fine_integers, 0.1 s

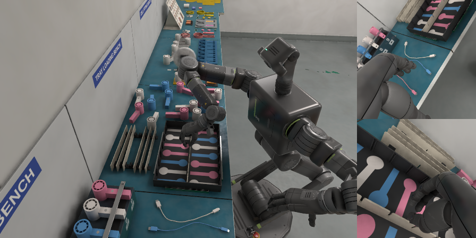R 428 -88 859, 7 0 -100, 91 -41 6, 6, tips 14 37 125, 24 58 126, 6 57 125, -10 41 58, -22 40 54. L 276 441 1030, 0 0 -100, -62 78 -1, 96, tips 15 12 123, 21 -106 124, 4 -106 125, -13 -107 122, -28 -104 102. Base. Camera 727 725 1736, -23 -74 -64, -96 29 0
42764,-8758,85950,26006,16871,877,555,1435,3687,12451,2383,5760,12554,601,5723,12483,-1002,4099,5844,-2163,3989,5353,27639,44090,102990,-10361,29645,-77,9600,1503,1198,12309,2111,-10566,12423,402,-10620,12530,-1254,-10690,12154,-2814,-10436,10222,0,0,0

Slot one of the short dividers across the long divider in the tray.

47773,-10890,87411,25885,16866,788,597,1448,3677,12451,2380,5722,12562,602,5694,12469,-1006,4041,6344,-2126,3909,5682,27613,44049,103014,-10361,29649,-74,9600,1502,1197,12309,2111,-10565,12424,402,-10619,12530,-1256,-10691,12154,-2816,-10436,10223,1,1,2
